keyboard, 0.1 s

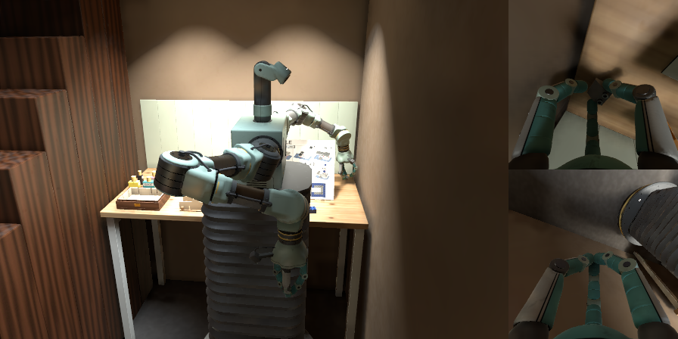R 83 640 841, 1 100 -1, 27 1 96, 0, tips 0 -7 146, 8 5 146, -6 5 147. L 499 767 1996, 20 98 7, -71 20 -68, 30, tips 0 25 146, 16 -9 145, -20 -14 146. Base. Camera 810, 0 34 94, 100 1 0

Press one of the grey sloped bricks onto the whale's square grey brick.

L> x15
